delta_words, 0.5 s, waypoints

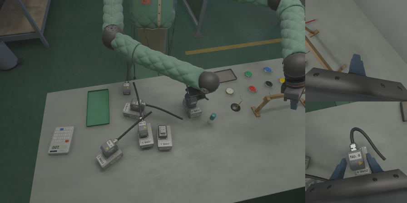R 205 758 515, -9 94 33, 96 0 26, 58. L 604 650 384, 39 86 -32, -64 0 -77, 0. Camera 875, 0 85 53, 100 1 0

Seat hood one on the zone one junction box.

R left 69 up 64 away 23 tipnear 12 cw 3 tipright 3 open 3 L left 1 up 1 away 1
